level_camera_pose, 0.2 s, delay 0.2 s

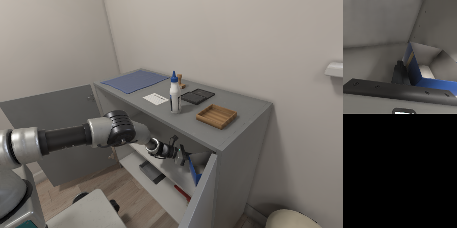R 127 705 670, 91 41 4, 10 -12 -99, 0. Camera 730, -4 51 86, 100 7 0
R532676418591541504510488401000

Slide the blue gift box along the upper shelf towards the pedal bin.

R533676408591541505511488401000
